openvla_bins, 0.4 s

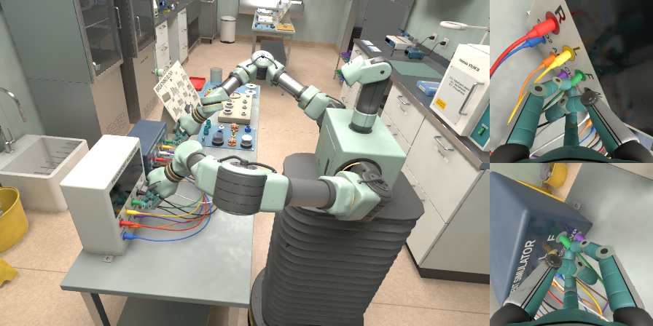R -291 -94 1214, -71 54 45, 70 61 37, 14, tips 0 28 103, 7 2 144, -8 2 144. L -315 116 911, -71 56 42, -70 -59 -40, 15, tips 0 -29 103, 7 -4 145, -8 -5 145. Base. Camera 1614, 7 -81 -58

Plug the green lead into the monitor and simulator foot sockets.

128 128 128 128 128 128 0 128 128 128 128 128 128 128 128 128 128 128 128 128 128 128 58 128 128 128 137 125 131 118 124 131 128 128 128
